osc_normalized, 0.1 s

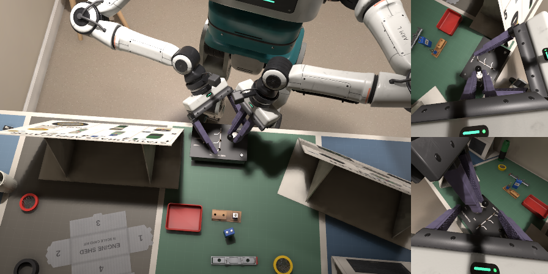R 402 32 62, 41 63 -66, 84 -54 0, 114. L 401 46 88, 30 -23 -93, -61 -79 0, 18. Base. Camera 785 84 1023, -35 -12 -93, -31 95 0

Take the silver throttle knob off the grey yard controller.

[0.000, 0.000, 0.000, 0.000, 0.000, 0.000, -0.78, -0.001, 0.002, 0.017, 0.000, 0.000, 0.000, 1.00, 0.000, 0.000, 0.000]
